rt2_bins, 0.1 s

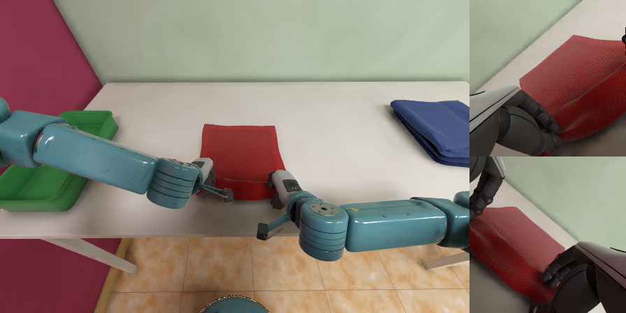R 423 -105 834, 25 9 -96, 97 0 25, 34, tips 15 22 124, 21 71 125, 4 71 125. L 441 69 838, 0 -8 -100, -100 0 0, 1, tips 14 -38 125, 21 -54 126, 4 -55 126. Base. Head 0 50. Camera 172 0 1292, 64 0 -77, 0 -100 0

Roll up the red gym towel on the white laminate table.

0 128 128 126 128 131 128 160 128 128 128 128 128 128 128 128 128 128 128 128 128 128 128 255 128 128 128 128 128 128 128 128 128 128 128 128 128 128
